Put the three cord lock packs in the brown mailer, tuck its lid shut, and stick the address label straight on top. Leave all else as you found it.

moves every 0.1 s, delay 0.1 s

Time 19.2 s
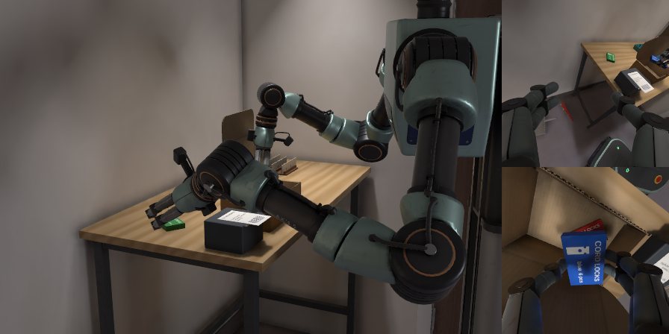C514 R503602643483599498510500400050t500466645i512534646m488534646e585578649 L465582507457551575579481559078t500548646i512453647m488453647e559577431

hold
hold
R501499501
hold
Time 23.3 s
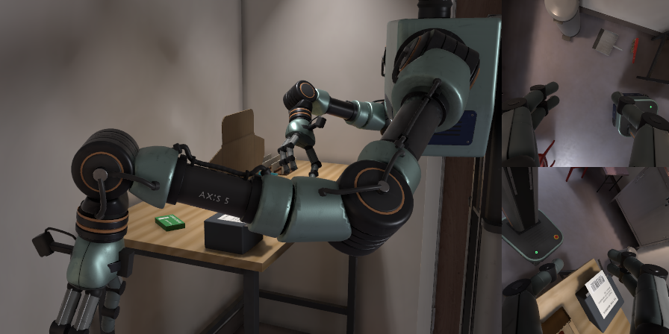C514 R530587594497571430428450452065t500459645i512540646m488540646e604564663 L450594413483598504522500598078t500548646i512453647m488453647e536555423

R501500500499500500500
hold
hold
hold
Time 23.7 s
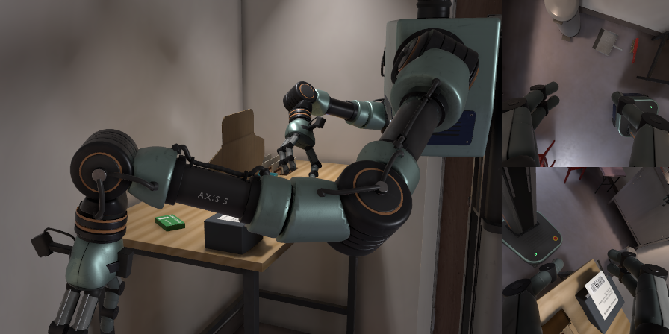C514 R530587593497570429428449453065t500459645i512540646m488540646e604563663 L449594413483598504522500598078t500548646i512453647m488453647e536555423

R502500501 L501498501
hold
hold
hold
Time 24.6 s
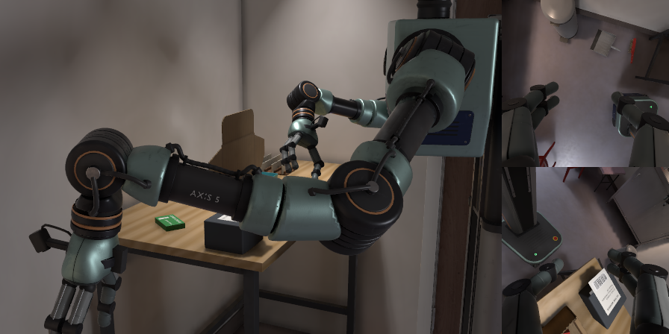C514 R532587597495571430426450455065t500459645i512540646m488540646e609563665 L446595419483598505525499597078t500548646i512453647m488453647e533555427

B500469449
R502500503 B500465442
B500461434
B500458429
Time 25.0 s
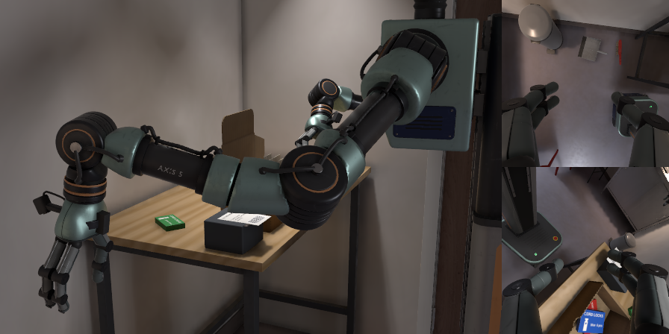C514 R544587621484570431420449467065t500459645i512540646m488540646e631562676 L432594458484598507539500592078t500548646i512453647m488453647e520555452

B499455425
B499454422
B499453421
B499454421
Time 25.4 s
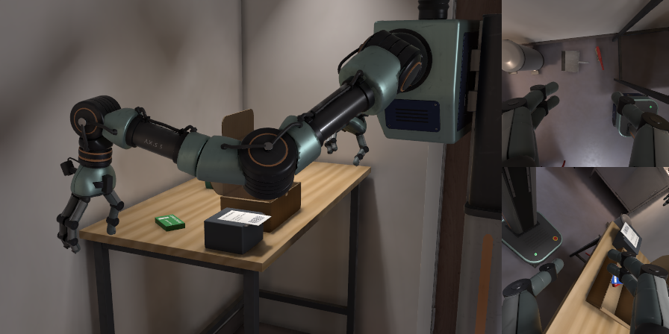C514 R569587650469570436415449485065t500459645i512540646m488540646e665562685 L423594516486598510559500581078t500548646i512453647m488453647e507555491

B499455424
B499458429
B500461434
B500465441
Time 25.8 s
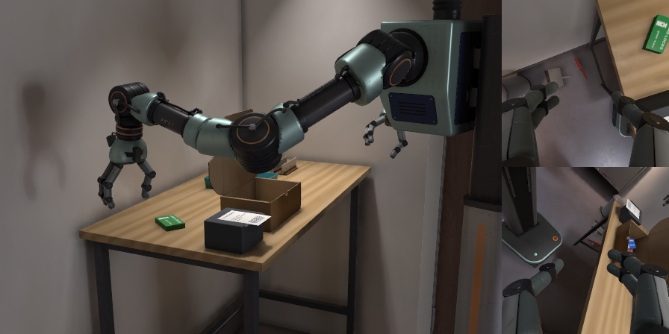C514 R601587674455570445414449506065t500459645i512540646m488540646e702562686 L428594578489598513576500565078t500548646i512453647m488453647e503555533

B500470449
B500475457
B500482468
B500487477
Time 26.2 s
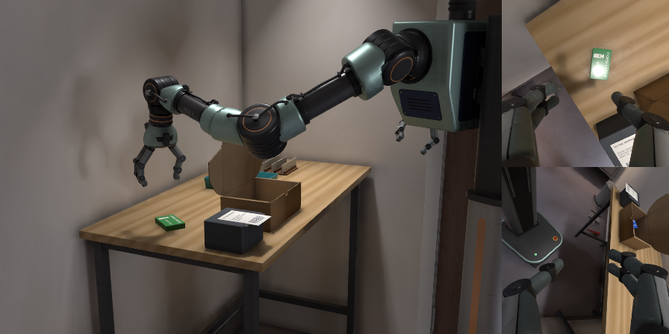C514 R625587686447570453416449519065t500459645i512540646m488540646e727562681 L440594619491598515585500552078t500548646i512453647m488453647e506555563

B501494489
hold
hold
hold
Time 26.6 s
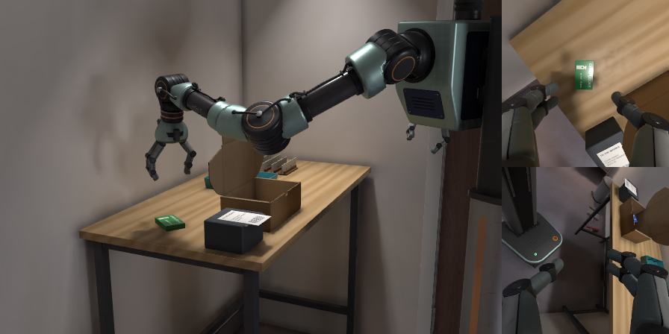C514 R632587689445570455417449523065t500459645i512540646m488540646e733563679 L443594629491598515587500548078t500548646i512453647m488453647e508555571

hold
hold
hold
hold
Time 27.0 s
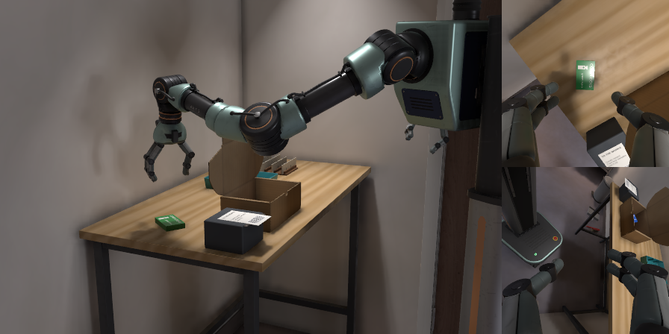C514 R631587688445570455417449523065t500459645i512540646m488540646e733563679 L443594629492598515587500548078t500548646i512453647m488453647e508555570

hold
L501511499
L501523499
L501535500
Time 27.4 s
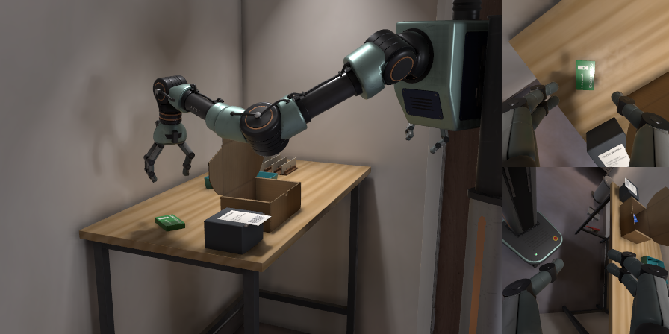C514 R631587688445570455417449523065t500459645i512540646m488540646e733563679 L443596629492598515587500549078t500548646i512453647m488453647e508556570

L500541500
L500534499
L501525499
L501513500500499501500
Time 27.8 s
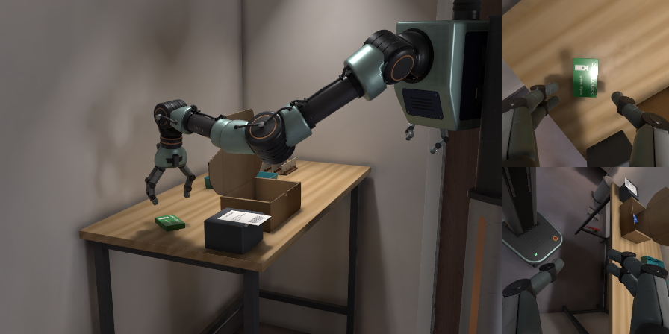C514 R631587688445570455417449523065t500459645i512540646m488540646e733563679 L443612629492598515587500548078t500548646i512453647m488453647e511561572

hold
L501498499
hold
L500500500t500496500i500504500m500504500
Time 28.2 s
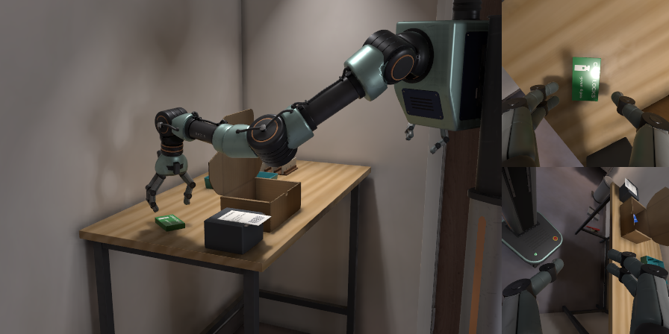C514 R632587688445570455417449523065t500459645i512540646m488540646e733563679 L443616629491598515587500549078t500548646i512453647m488453647e512562573

L498509503t500495500i500505500m500505500
L497519506i500505500m500505500
L498522508t500497500i500505500m500505500
L498520506t500496500i500505500m500505500
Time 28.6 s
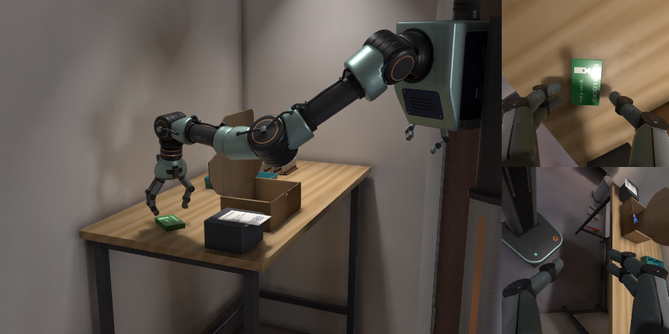C514 R632587688445570455417449523065t500459645i512540646m488540646e733563679 L442620630491598515587500549070t500544646i512457647m488457647e513563576

L498516503t500496500i500505500m500505500
L500514502t500495500i500505500m500505500
L500508501500500500500t500495500i500505500m500505500
Lt500495500i500505500m500505500
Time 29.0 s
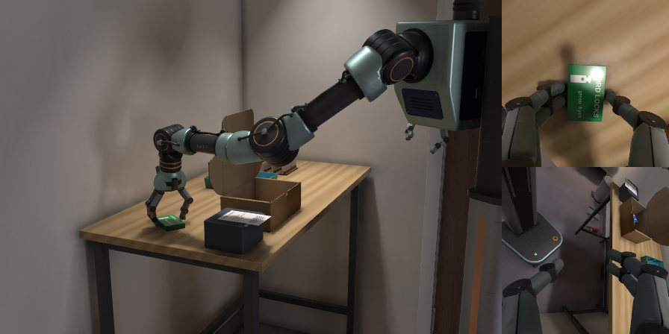C514 R631587688445570455417449523065t500459645i512540646m488540646e733563679 L441628632491598515587500549060t500539646i512463647m488463647e514565582

Lt500495500i500505500m500505500
L501499499t500499500i500501500m500505500
Lt500497499i500502499m500502499
Lt500491498i500506499m500505499
Lt500486497i500510498m500509498
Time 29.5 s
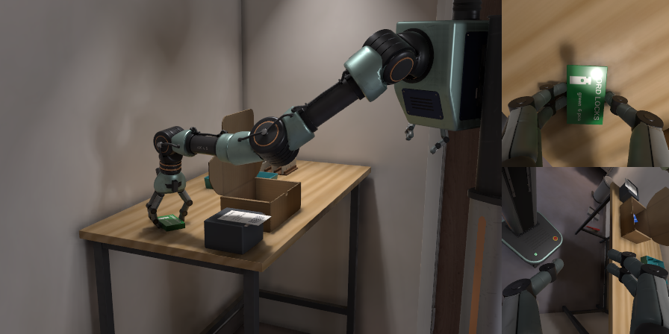C514 R632587688445570455417449523065t500459645i512540646m488540646e733563679 L441629633492598515587500549053t500536646i512466647m488466646e514565583

Lt500486497i500511498m500510498
Lt500486497i500512498m500511498
hold
Li500511498
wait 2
Rt500509500i500492500m500492500 L502488496
Rt500512500i500488500m500488500 L504477491500501499500
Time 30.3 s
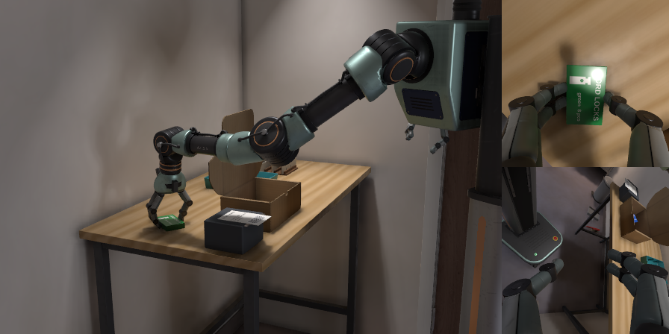C514 R631587688445570455417449523064t500459645i512540646m488540646e733563679 L441629632492598515587500549051t500534645i512467646m488467646e514565583

Rt500512500i500488500m500488500 L509476480500504496500
Rt500501500i500499500m500499500 L514478468501506493500
Rt500505499i500497499m500497499 L518478457501508490500
Rt500503500i500497500m500497500 L521476452500510488500
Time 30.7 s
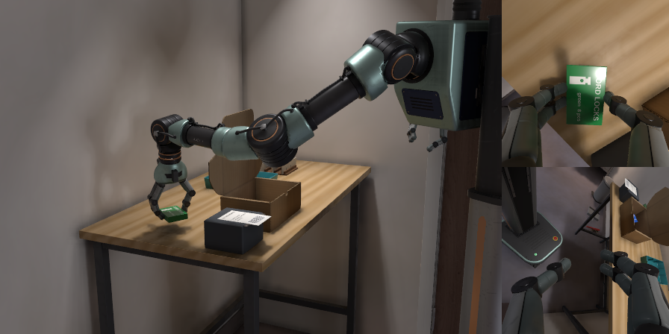C514 R632587688445570455417449523044t500469645i512530646m488530646e733563679 L445619622499599516590494543051t500534645i512467646m488467646e512562571

Rt500504500i500496500m500496500 L526474454500511486500
Rt500503501i500496501m500496501 L531473462500511484500
Rt500503500i500498500m500498500 L538472470499511482500
Rt500508498i500494499m500494499 L544472478498512480500
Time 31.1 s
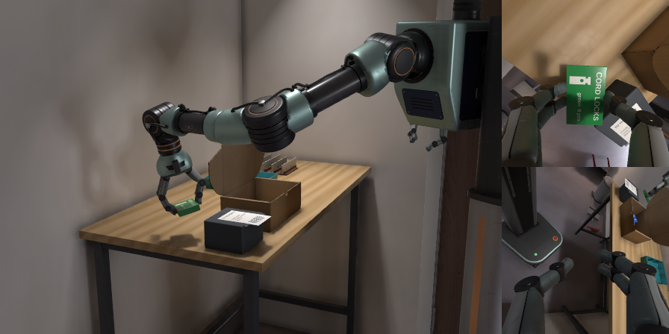C514 R631587688445570455417449523035t500474646i512526647m488526647e733563679 L458608604523596513592474528051t500534645i512467646m488467646e510549552

Rt500500499i500499500m500499500 L548473487498513480500
Rt500498500 L551475494498513482500
Rt500496501 L551480503499515488500
L550486512500518495500
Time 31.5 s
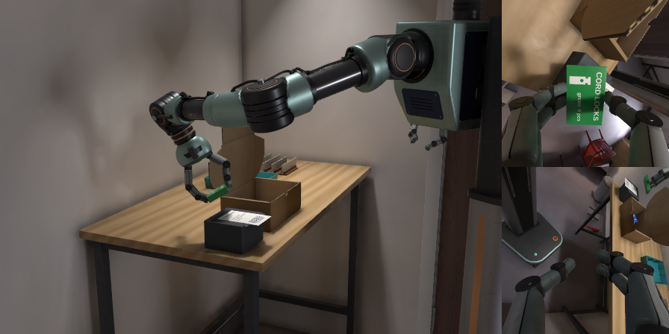C514 R631587688445570455417449523031t500475645i512524646m488524646e733563679 L479598600548587503587452512051t500534645i512467646m488467646e509538544

L549492522502519502500
L545497529504517508500
L537501533504510512500
L526503536505500514500
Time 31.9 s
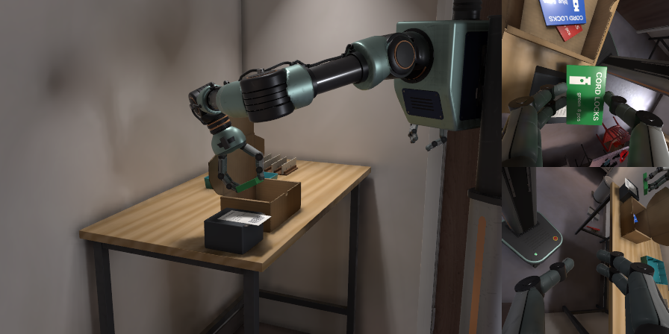C514 R632587688445570455417449523033t500474645i512524647m488524647e733563679 L499595610542591493590458488051t500534645i512467646m488467646e508533542

L515506540506488516500
L507509542506479518500
L502510543507475518500
L501509542507475517500
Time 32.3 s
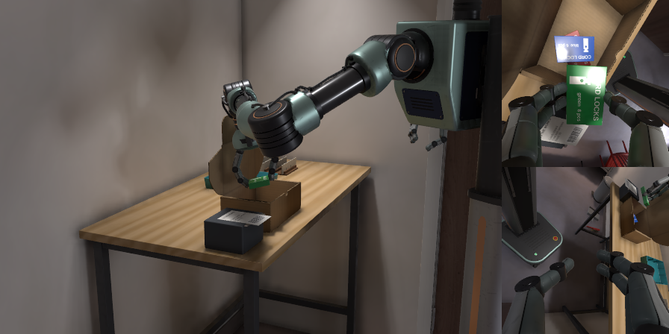C514 R632587688445570455417449523033t500474645i512524647m488524647e733563679 L503599628517598507598482505051t500534645i512467646m488467646e513551547

L501507535506478514500
L501504525504483511500
L500502513502491506500
L500500503501497502500
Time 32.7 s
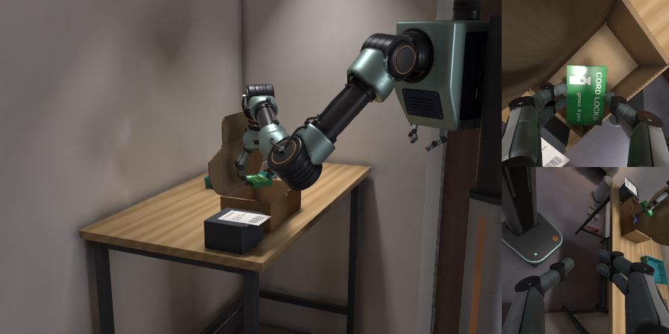C514 R632587689445570455417449523033t500474645i512524647m488524647e733563679 L503602643495599516594499534051t500534645i512467646m488467646e524573561

L500500498
hold
hold
L501499500
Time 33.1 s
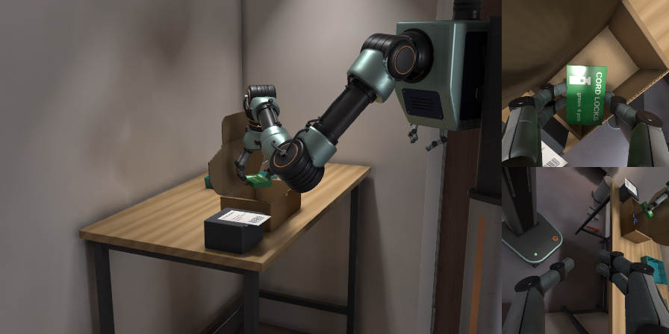C514 R632587688445570455417449523033t500474645i512524647m488524647e733563679 L503602642494598516594500535051t500534645i512467646m488467646e525575562

hold
R500499500
hold
hold
